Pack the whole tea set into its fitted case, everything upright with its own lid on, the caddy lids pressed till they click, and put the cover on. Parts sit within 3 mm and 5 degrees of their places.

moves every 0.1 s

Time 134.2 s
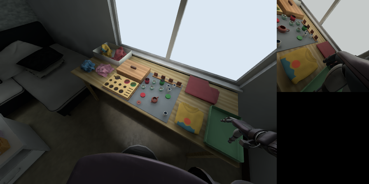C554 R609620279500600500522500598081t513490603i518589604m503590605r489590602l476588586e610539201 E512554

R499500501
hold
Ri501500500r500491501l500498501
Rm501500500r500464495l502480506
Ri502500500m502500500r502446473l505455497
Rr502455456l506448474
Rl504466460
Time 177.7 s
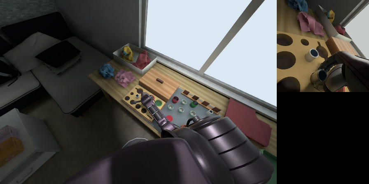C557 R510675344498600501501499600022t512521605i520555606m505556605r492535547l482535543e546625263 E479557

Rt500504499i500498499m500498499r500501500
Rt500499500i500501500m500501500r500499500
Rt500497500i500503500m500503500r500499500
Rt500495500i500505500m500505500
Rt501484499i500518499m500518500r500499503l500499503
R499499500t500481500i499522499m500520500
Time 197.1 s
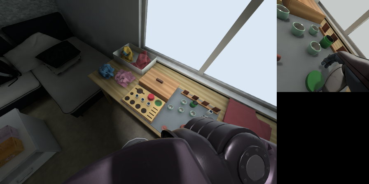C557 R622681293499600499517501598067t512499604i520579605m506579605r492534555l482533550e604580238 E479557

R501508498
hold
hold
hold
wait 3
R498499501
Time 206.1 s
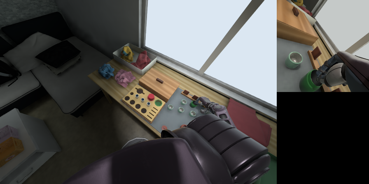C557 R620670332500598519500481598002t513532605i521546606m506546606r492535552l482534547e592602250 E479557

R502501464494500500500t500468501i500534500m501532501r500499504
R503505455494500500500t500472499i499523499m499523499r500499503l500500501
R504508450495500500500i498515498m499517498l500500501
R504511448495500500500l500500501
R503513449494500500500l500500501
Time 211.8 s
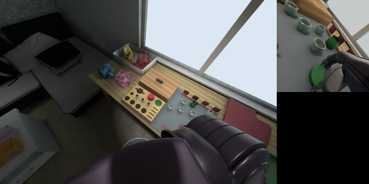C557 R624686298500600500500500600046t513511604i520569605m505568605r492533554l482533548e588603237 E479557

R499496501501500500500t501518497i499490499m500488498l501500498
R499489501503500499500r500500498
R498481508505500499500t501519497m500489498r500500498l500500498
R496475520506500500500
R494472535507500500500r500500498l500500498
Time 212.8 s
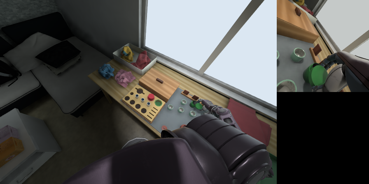C557 R621668328500598519501481598045t513510604i520568605m505568605r492533549l482534544e593599244 E479557

R495496533505500500500
R496504520
R498507509
Rr500501499l500501499
hold
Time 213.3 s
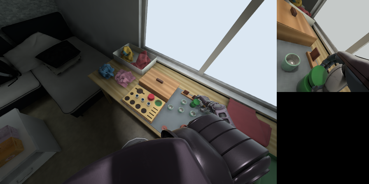C557 R620670335500598522500478598045t513510604i520568605m505568605r492535547l482535543e591603253 E479557

hold
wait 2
R499501500501501499500
R500502500502501498500
R501504500503500498500
R501504500503500498500
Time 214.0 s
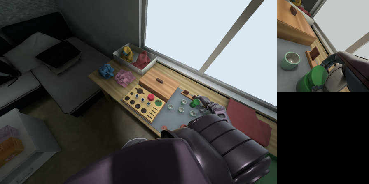C557 R621671335502597525501475597045t513510604i520568605m505568605r492535547l482535542e589604253 E479557

R500505500
R499505500
R499505500
R499504501
R499502503499500499500
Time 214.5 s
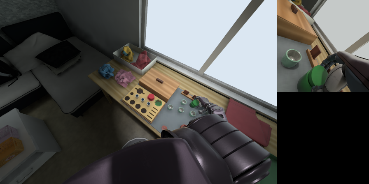C557 R621674335503597526500474597045t513510604i520568605m505568605r492535547l482535542e587606254 E479557

R499501505497500499500
R499501505492500500500
R499502504487500500500
R499502503486500500500
R499503501488500500500
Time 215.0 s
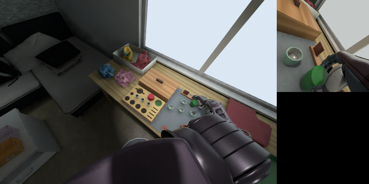C557 R621675337503600509500491600045t513510604i520568605m505568605r492535547l482535542e591602259 E479557

R499503500492500500500
R499503499495500500500
hold
R499499500501500500500
R499499499
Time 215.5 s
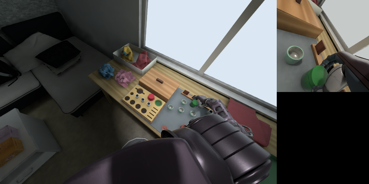C557 R621676337503600504500496600045t513510604i520568605m505568605r492535547l482535542e593600262 E479557

hold
hold
hold
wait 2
R498501499
R498502499499500500500
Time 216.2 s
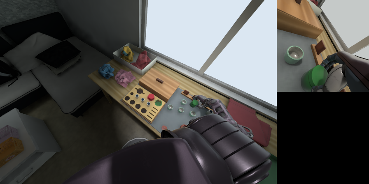C557 R621676337503600505500495600045t512510604i520568605m505568605r492535547l482535542e593600262 E479557

R498502499
R498503499
R499499500
R499499499
hold
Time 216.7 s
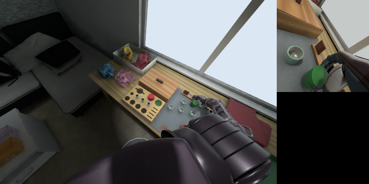C557 R621676337503600504500496600045t512510604i520568605m505568606r492535547l482535542e593599262 E479557

hold
hold
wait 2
R498497499
R498493499
R498489500
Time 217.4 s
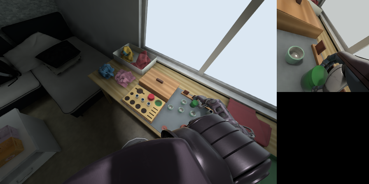C557 R621675336503600504500496600045t512510604i520568605m505568606r492535547l482535542e594599261 E479557

R499488500t502519497i500491499m500489497r500501500
R499491501
hold
hold
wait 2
R498499499
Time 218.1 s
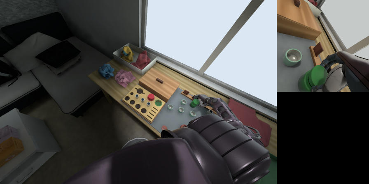C557 R621672336503600504500496600045t513510604i521568605m505568605r492536547l482535542e595597259 E479557

hold
hold
R498499500
hold
hold
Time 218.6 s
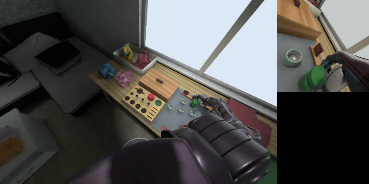C557 R621672336503600504500496600045t513510604i521568605m505568605r492536547l482535542e596597259 E479557

hold
R498500499502500500500
R498500498505500500500
R498500497508500500500
R498499497510500500500
R499499497510500500500
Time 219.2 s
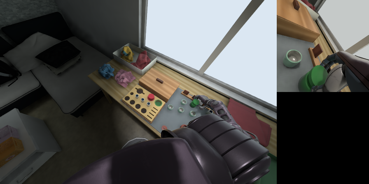C557 R620672336503599513500487599045t513510604i521568605m505568605r492536547l482535542e593600256 E479557

R499500498510500501500
R499500498509500501500
R499500498506500500500
R499501498
R499503499501500500500
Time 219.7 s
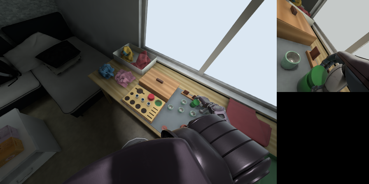C557 R621672335502597525500475597045t513510604i521568605m505568605r492536547l482535542e588605253 E479557

R499504500
R499505501
R499504502
R499502503499500500500
R499501505495500500500
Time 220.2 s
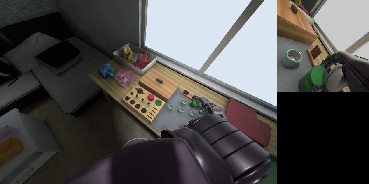C557 R621674335502597525500475597045t513510604i521568605m505568605r492536547l482535542e587607255 E479557

R499501505490500500500
R499502504486500499500
R499503502486500499500
R499503501489500500500
R499503500493500500500
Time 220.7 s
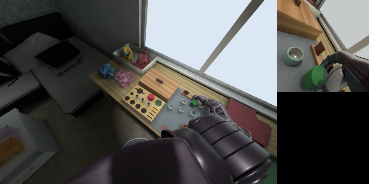C557 R621676337502600507500493600045t513510604i521568605m505568605r492536547l482535542e592600261 E479557

hold
R499499499501500500500
hold
hold
hold
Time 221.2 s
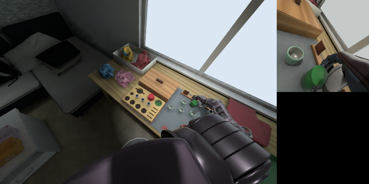C557 R621676337502600505500495600045t513510604i521568605m505568605r492536547l482535542e592600262 E479557

hold
hold
R498500500499500500500
R499501500498500500500
hold
R499502500
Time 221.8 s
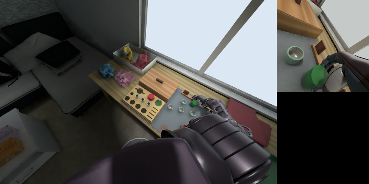C557 R621676337502600504500496600045t513510604i521568605m505568605r492536547l482535542e593600263 E479557

R499503500
hold
R499499500
hold
R499500500
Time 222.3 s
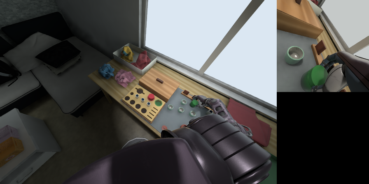C557 R621676337502600503500497600045t513510604i521568605m505568605r492536547l482535542e593600263 E479557

hold
hold
hold
R498497499
R498493499
R499489500
